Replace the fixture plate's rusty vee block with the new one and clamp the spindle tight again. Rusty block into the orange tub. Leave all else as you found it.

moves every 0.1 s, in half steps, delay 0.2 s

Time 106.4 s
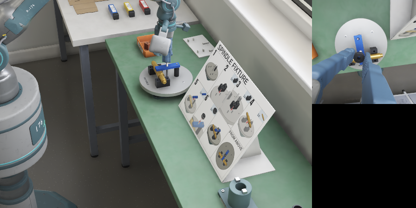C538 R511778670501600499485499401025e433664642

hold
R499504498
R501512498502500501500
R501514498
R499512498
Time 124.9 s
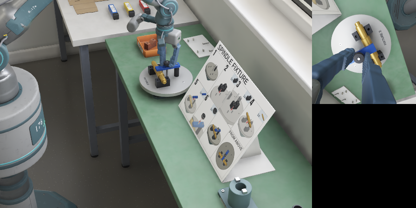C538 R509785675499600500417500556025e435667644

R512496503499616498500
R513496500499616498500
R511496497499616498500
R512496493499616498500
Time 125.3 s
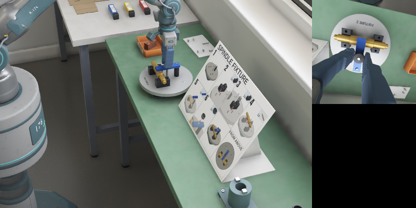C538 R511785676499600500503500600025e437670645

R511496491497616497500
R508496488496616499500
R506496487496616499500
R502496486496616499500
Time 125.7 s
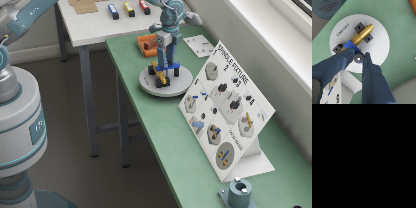C538 R513785676500600501572500569025e438670645

R500496485498616499500
R498496485498608501500
R497496489498568501500
hold
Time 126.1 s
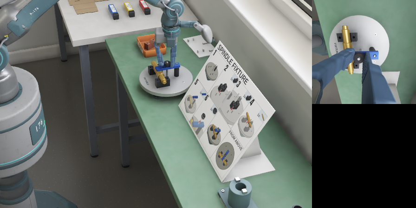C538 R515785673500600501599500488025e438670643

hold
R497496497500500500500
hold
hold
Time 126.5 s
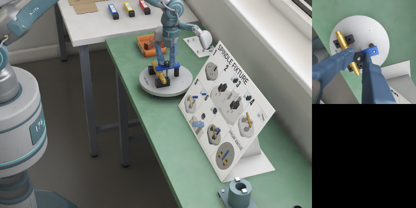C538 R514785672500600500595500469025e438670643

R499496496500498500510
R501494496500490500508
R503494503500450500500
R502496509500406500500
R496500513500384500500
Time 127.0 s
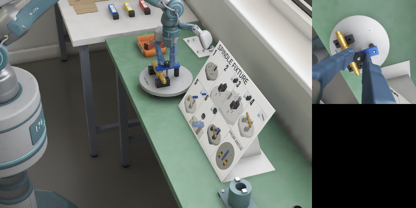C538 R515785672500600500596500471028e438670643

R492498514502382501500
R490496512502382501500
R487496509502382501500
R485498508502384501500
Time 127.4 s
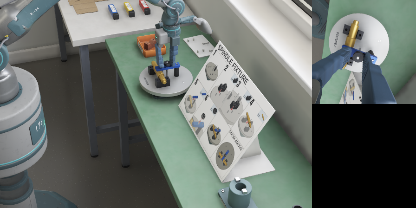C538 R515785675500600500588500548033e438671645

R484498506502384501500
R483496501500384500500
R482496497500384500500
R483496493502384501500
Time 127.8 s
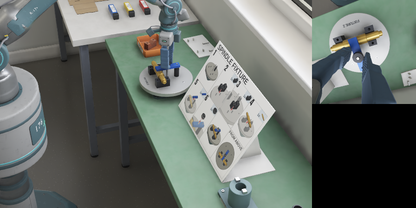C538 R512785677500600500507500600033e436669646

R486496490501384502500
R487498488499384502500
R489498486500382500500
R492496485500382500500
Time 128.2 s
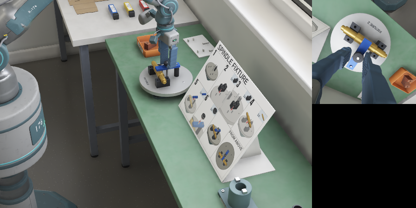C538 R509785676500600500435500576033e435667645

R495496482500384500500
R499498483500384500500
R503498484500384500497
R506496487500384500500
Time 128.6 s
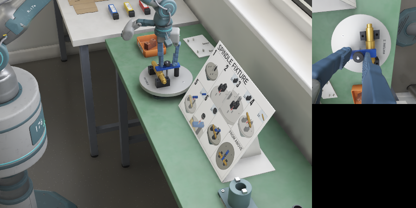C538 R508785673501600500400501496033e434666643

R505496489498392499467
R502498492498432499500
R497498495
R495498496500498500500
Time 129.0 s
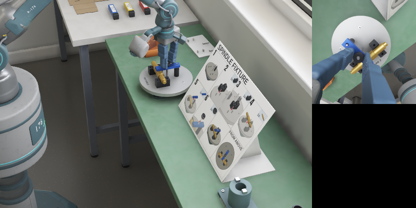C538 R509785671500600501438501421026e435666642

R495498496500510500500
R491498502500550500500
R490498505500594500500
R491498510500616500500
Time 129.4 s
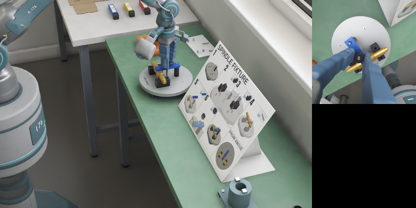C538 R510785671500600500445500417025e435666642

R493498510500618500500
R497498512500616500500
R499498512501616498500
R503498511501618498500
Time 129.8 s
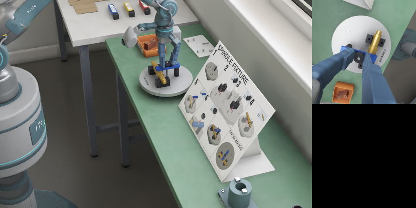C538 R508785673500600499400500492025e435667644

R505498510502618499500
R508498509501616496500
R509498505501616496500
R512498503501616498500
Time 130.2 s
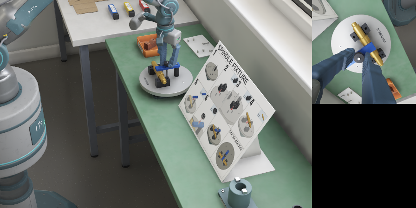C538 R509785675499600499424500565025e435668645

R513498500499616498500
R511498497499616498500
R512498495499616498500
R509498490499616498500
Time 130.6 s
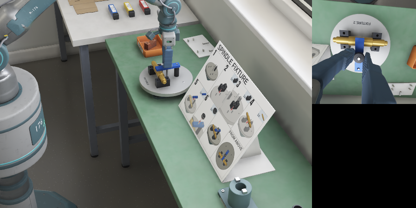C538 R512785676499600500514500599025e437670645

R508498488498616499500
R506498487496616499500
R503498484496616499500
R500498485498618501500
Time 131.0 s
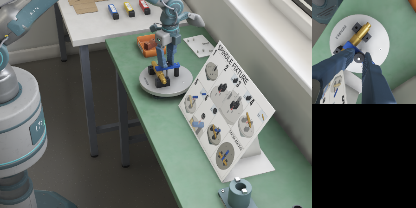C538 R514785675500600501579499561025e438670644

R498498485498610501500
R497498489498566501500
R497498495498522499500
hold
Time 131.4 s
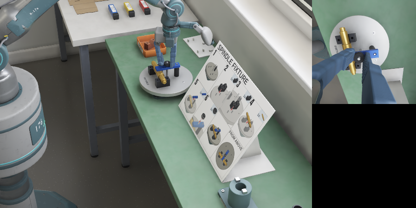C538 R514785673500600501598500478025e438670643

R497498497500500500500
hold
R499498498500498500510
R501498496500498500508
R503498497500492500500
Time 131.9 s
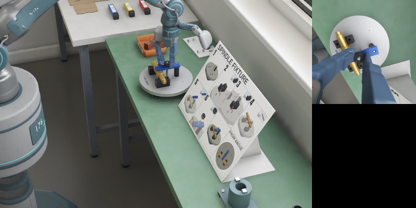C538 R514785672500600500595500469025e438670643

R501496504500450500500
R499496512500406500500
R496496513500386500500
R494498513502382501500
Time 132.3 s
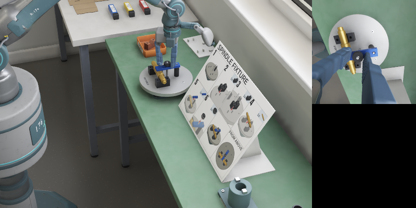C538 R515785673500600500600500494033e438671643

R490496512502382501500
R487496509502384501500
R486496506502384501500
R484498504502384501500
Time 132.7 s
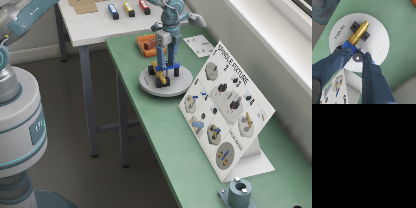C538 R514785676500600500559500581033e438671645

R483498501502384501500
R482496497500384500500
R483496493500382500500
R486496492502382501500
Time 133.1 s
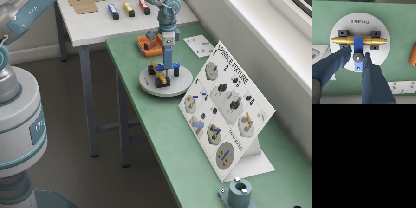C538 R511785677500600500485500599033e436669646

R487498488501384502500
R489496486499384502500
R492496485500384500500
R494496484500384500500
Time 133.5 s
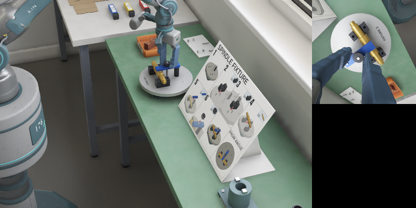C538 R508785675500600500413500550033e435667645

R499498483500384500500
R502498486500392500467
R501498490500432500500
R499498496498476499500
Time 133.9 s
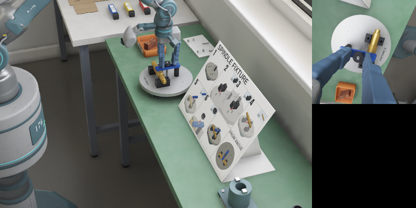C538 R508785672500600501406500465033e435666643

hold
hold
hold
R494498498500510500500
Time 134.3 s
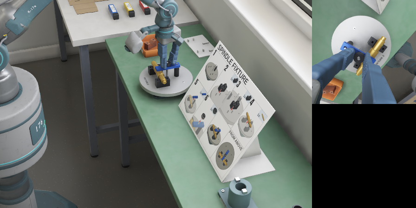C538 R509785671500600500416500446025e435666643

R495498503500552500500
R495498509500594500500
R497498512500614500500
R500498513501618498500
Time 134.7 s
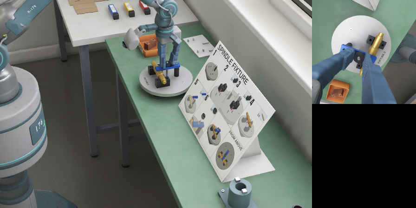C538 R508785673500600499402500481025e435666643

R503498511501618498500
R505498510501616498500
R508498509501616498500
R511498505501616498500
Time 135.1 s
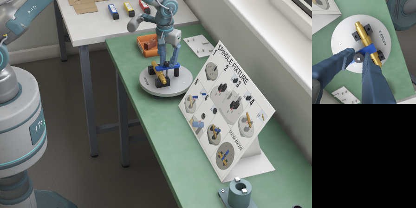C538 R509785675499600499424500565025e435668645

R512498503501616496500
R513498500499616498500
R511498497499616498500
R512498493499616498500
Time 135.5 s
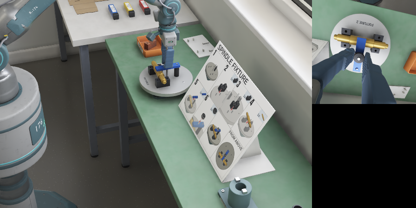C538 R511785676499600500491499600025e436669645

R511498491497618497500
R510498488496618499500
R504498487498618499500
R501498488498618499500
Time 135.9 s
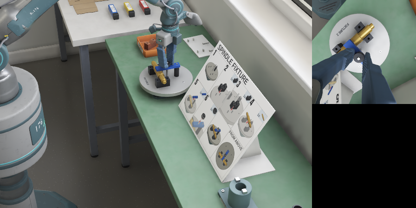C538 R514785675500600500572500569025e438671645

R499498489498618499500
R497498489498612499500
R497496491498570499500
R497496495499524502500
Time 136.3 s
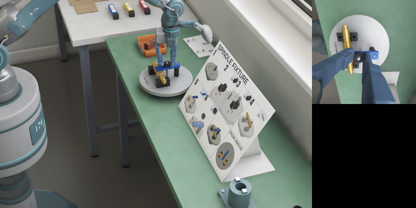C538 R515785673501600501599499489025e438670644

R497496497499506502500
hold
hold
R499496498499502502511
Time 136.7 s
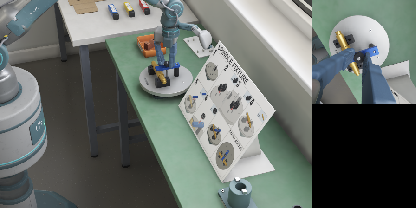C538 R514785672501600500595499469025e438670643

hold
hold
hold
hold
R499494498
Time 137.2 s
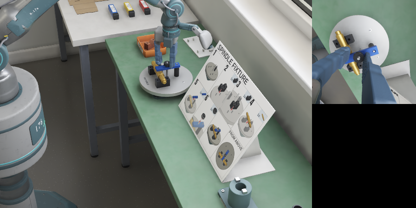C538 R515785672500600500595500468036e438670643

R501488496
R501472498
R497456497501500498503
R489444495504500493500
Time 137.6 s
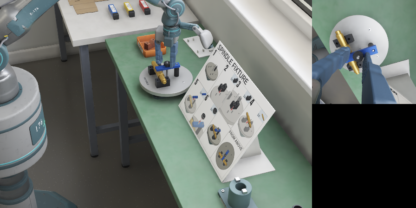C538 R515782672500600500595500468036e438669643

R478440491506500485511
R464436487510500474500
R456438485512500466503
R458448486512500468500
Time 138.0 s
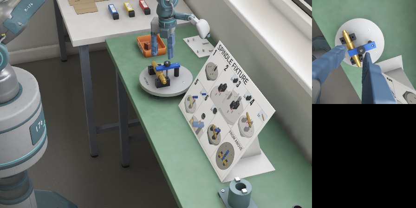C538 R512772671509600503595493468047e431661640

R470464489509500478500
R485484494
R495494496501498498500
hold
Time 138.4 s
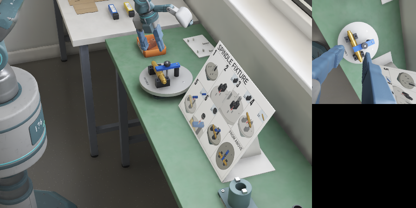C538 R505762668529595511591476467050e414645634

hold
hold
hold
hold
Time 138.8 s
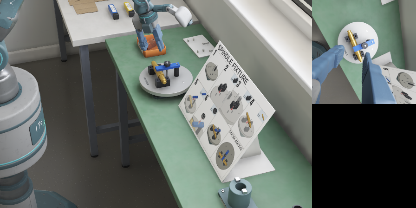C538 R505762668529595511592476468050e414645634

hold
hold
hold
hold
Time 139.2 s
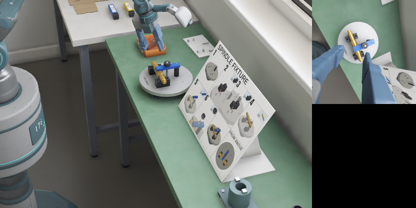C538 R505762668529595511592476468050e414645634

hold
